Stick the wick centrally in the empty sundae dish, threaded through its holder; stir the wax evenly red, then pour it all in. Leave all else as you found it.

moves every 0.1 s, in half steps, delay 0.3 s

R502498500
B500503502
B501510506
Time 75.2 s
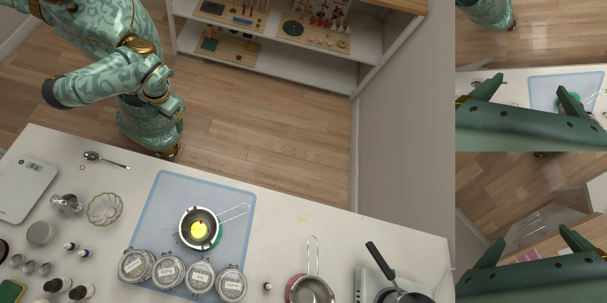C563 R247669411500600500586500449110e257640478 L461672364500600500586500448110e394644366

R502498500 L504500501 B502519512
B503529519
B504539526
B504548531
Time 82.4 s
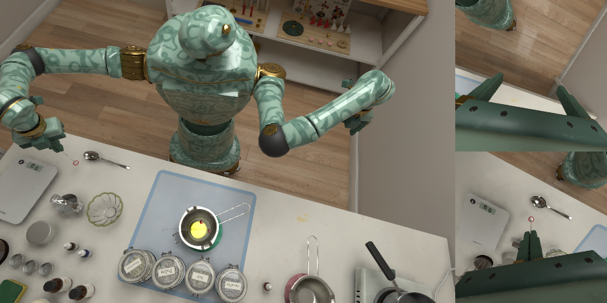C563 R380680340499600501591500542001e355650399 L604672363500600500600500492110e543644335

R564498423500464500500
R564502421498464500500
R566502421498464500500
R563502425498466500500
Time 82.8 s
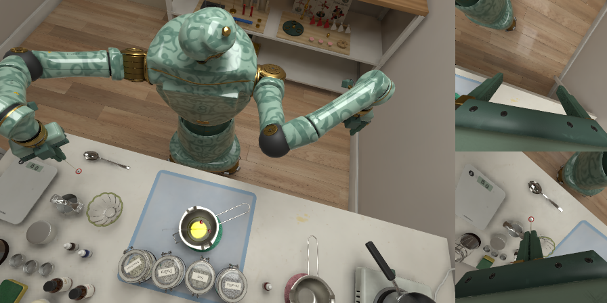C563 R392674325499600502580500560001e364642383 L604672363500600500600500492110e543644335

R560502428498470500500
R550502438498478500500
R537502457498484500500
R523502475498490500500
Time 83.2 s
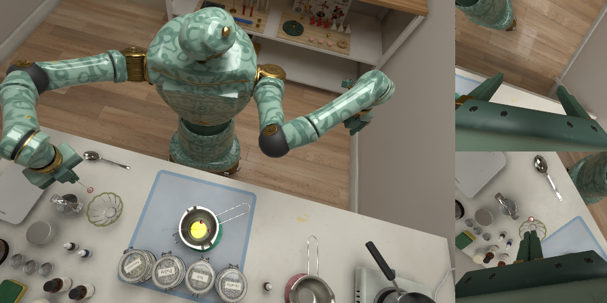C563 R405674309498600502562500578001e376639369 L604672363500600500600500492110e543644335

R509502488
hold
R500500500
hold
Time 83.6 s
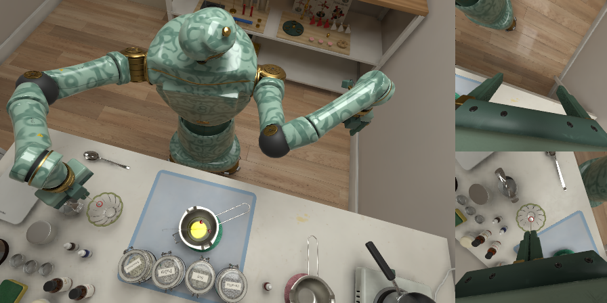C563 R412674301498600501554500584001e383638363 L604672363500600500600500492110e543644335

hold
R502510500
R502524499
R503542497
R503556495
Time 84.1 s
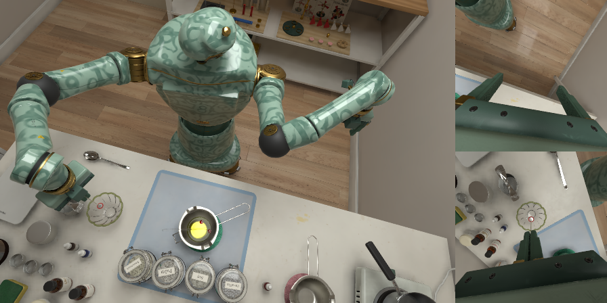C563 R412675301499600501554500584001e382639363 L604672363500600500600500492110e543644335

R503562497
R502560500
R501546502
R500532502
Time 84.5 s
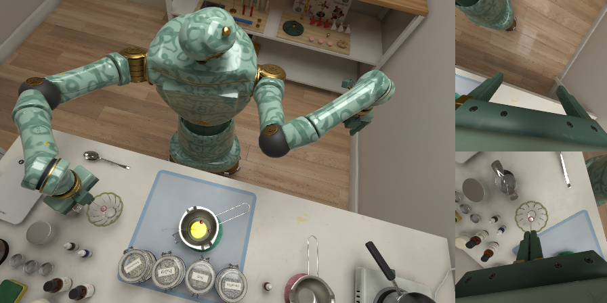C563 R413685300498600501554500584001e381646361 L604672363500600500600500492110e543644335

R500516502
hold
hold
hold
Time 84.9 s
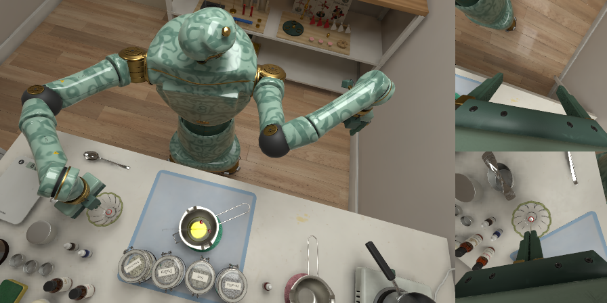C563 R413694300498600501554500584001e379650361 L604672363500600500600500492110e543644335

R500500502
R499504506
R499506506
R499506504
R501506502
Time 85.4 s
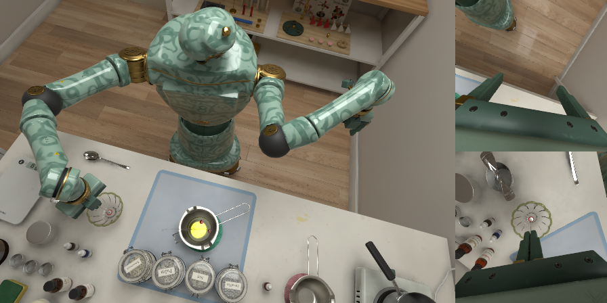C563 R413694300498600501554500584001e379650362 L604672363500600500600500492110e543644335

R501506502
R500506502
hold
R500506500500500500500
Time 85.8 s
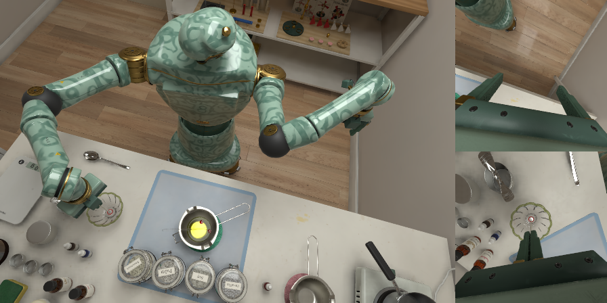C563 R413695301498600501554500584001e378651362 L604672363500600500600500492110e543644335

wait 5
R500504502
hold
hold
hold
R500504500500500500523
hold
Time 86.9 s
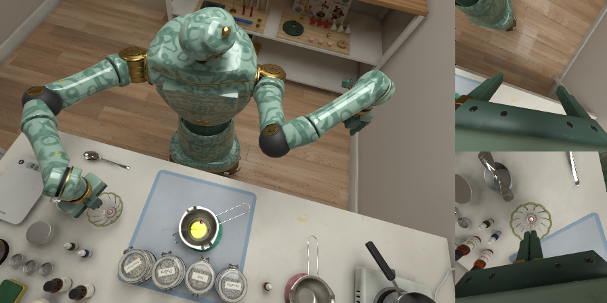C563 R413695301498600501554500584001e378651362 L604672363500600500600500492110e543644335

R500502500
R500494502
R500484502
R500472502
R500448500
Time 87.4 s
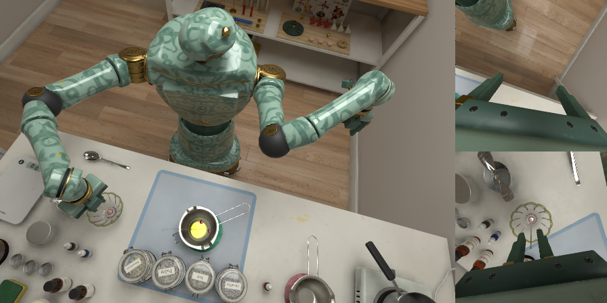C563 R413696301498600501554500584024e378651362 L604672363500600500600500492110e543644335

R500428502
R493418502501498502500
R482430506505496505503
R459476509509492514500
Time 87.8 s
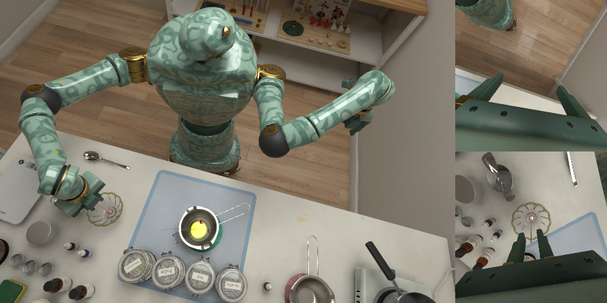C563 R413688300498600501554500584024e380646362 L604672363500600500600500492110e543644335

R433524513511488523500
R418556515512484528500
R416562517514482528500
R418564517514482528500
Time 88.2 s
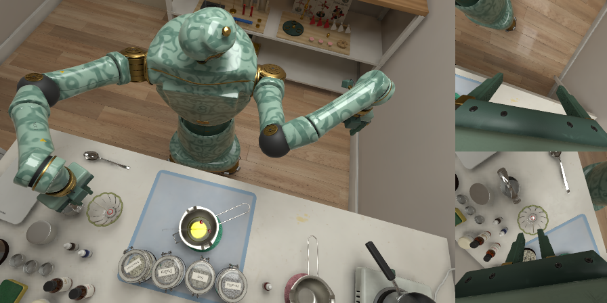C563 R407679302491600505550500586027e381639364 L604672363500600500600500492110e543644335

R418562515514484528503
R427556513511486521500
R438548510507488514500
R455536508502492509500
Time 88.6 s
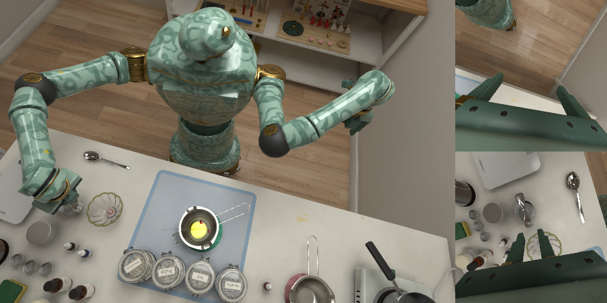C563 R390692305471595511539501592027e378642365 L604672363500600500600500492110e543644335

R472522506
R487508503
hold
hold
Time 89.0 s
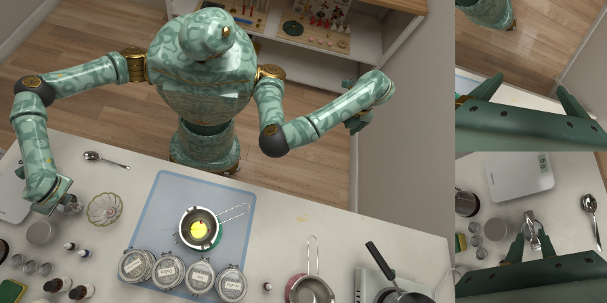C563 R378702307462591513532500595030e374646367 L604672363500600500600500492110e543644335

R500512500
R498526501500500500497
R495546503
R495558503
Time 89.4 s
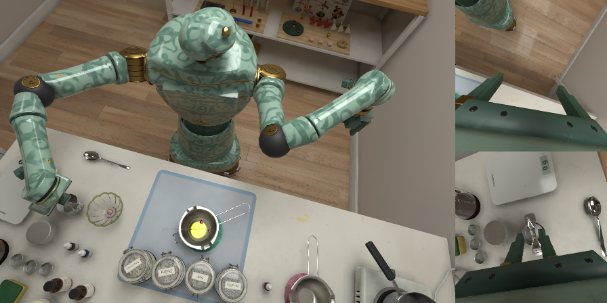C563 R377703307461591513532500595030e374647367 L604672363500600500600500492110e543644335

R497558503
R500546502
R502536500
R502528500
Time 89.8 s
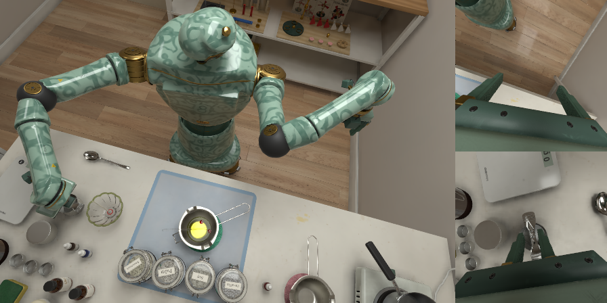C563 R376714307461591513533500595027e373653367 L604672363500600500600500492110e543644335

R500516500
R500504502
hold
R500498502500498500496
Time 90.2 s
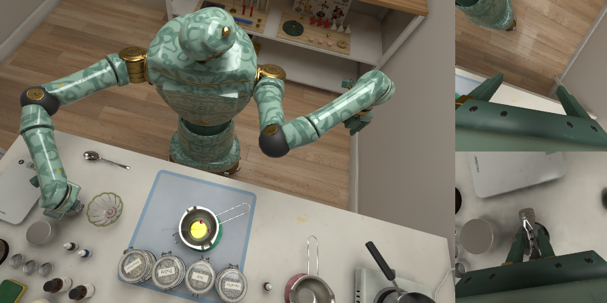C563 R376720307461591513532500595027e373656366 L604672363500600500600500492110e543644335

hold
R500498500500500500496
hold
R502498500500500500496
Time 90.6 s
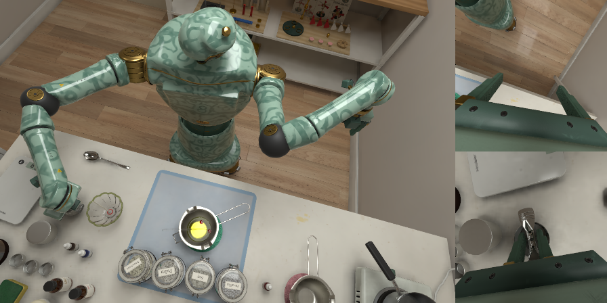C563 R376720307461591513532500595023e372656366 L604672363500600500600500492110e543644335

hold
R500500502500500500496
hold
R500500502498500500497
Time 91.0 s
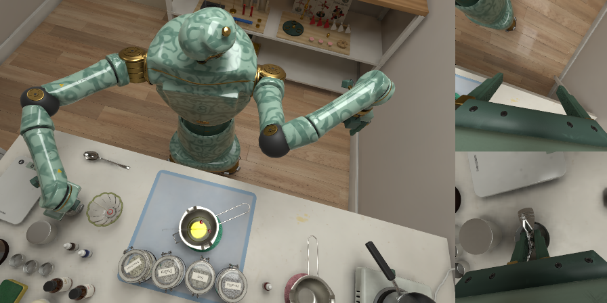C563 R376720307461591513532500595015e373656366 L604672363500600500600500492110e543644335

hold
R500498502500500500497
R500498502500500500497
R500498500500500500497
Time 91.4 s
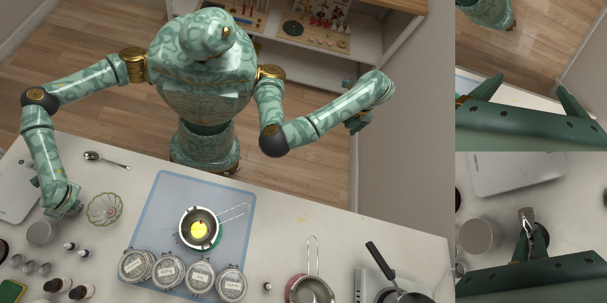C563 R376720307461591512532501595012e372656366 L604672363500600500600500492110e543644335

R500496500500500500497
R500486500500500500497
R502470500500500500497
R501446502500500500497
R504424501500498500497
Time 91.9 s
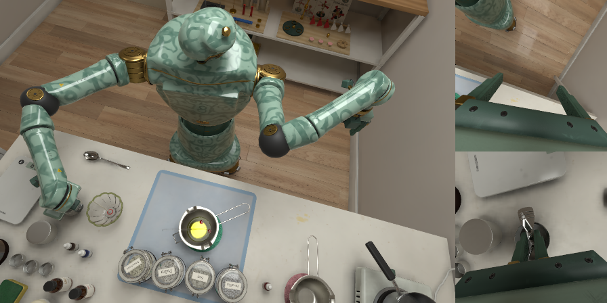C563 R376720307461591513532500595012e372656366 L604672363500600500600500492110e543644335

R508406500500498500497
R513396499500496500497
R515390497500496500497
R515392497502494500497
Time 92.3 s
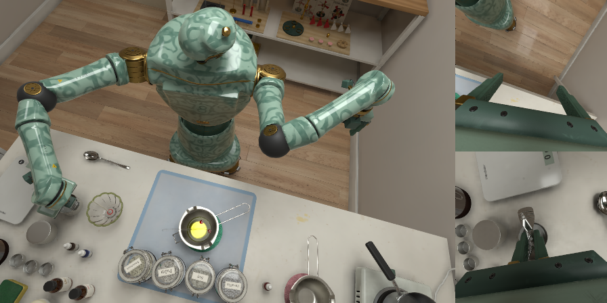C563 R376708307461591512531500595012e373648368 L604672363500600500600500492110e543644335

R526396494502490500497
R539408491500486500497
R563438486500478500500
R583468481500468502500
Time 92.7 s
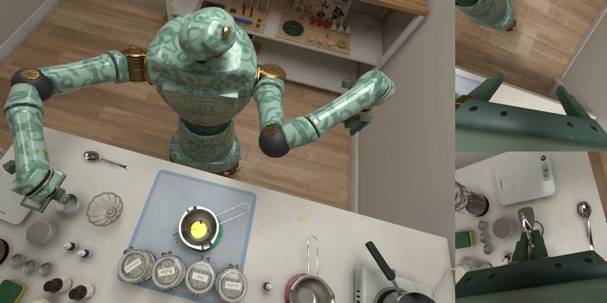C563 R380685306461591511527500596012e379636368 L604672363500600500600500492110e543644335

R596490478500464502500
R600498477500462500500
R598500476500464498500
R594504477500466498500
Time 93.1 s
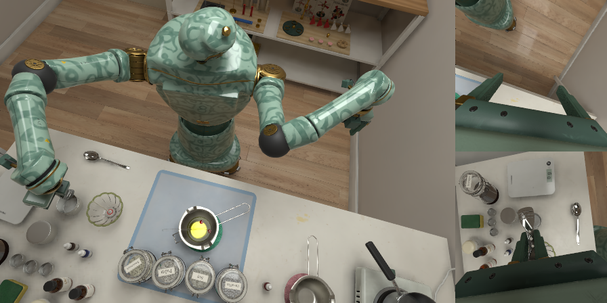C563 R394674302459591504509500600012e387630365 L604672363500600500600500492110e543644335

R574516483499476498500
R549528491498486500500
R521534497
R508530500
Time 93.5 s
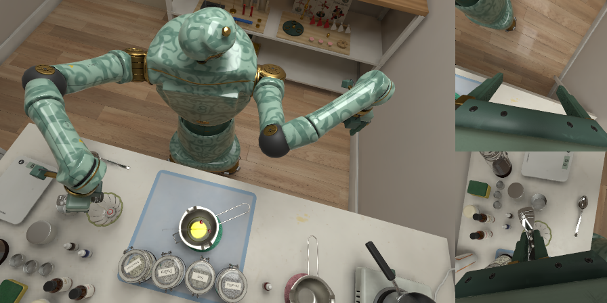C563 R414675298460591494484500599012e395630359 L604672363500600500600500492110e543644335

R500518500500500498500
hold
hold
hold
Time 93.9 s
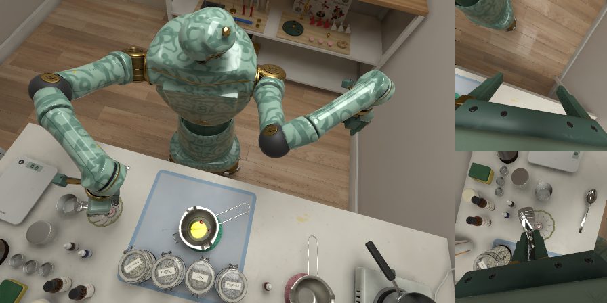C563 R418681297460591492481500598012e395633357 L604672363500600500600500492110e543644335

R492500506
R485504511
R478506513
R473508516
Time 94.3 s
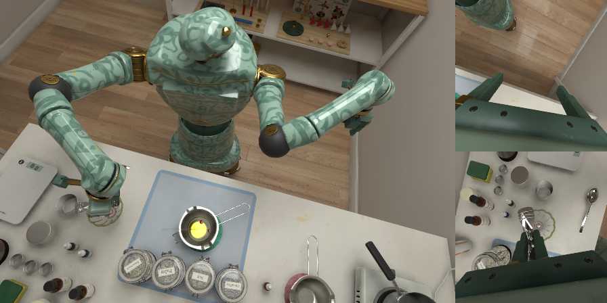C563 R418682297460592492481500598012e394633358 L604672363500600500600500492110e543644335

R476510515
R478514513
R488516507
R495514503
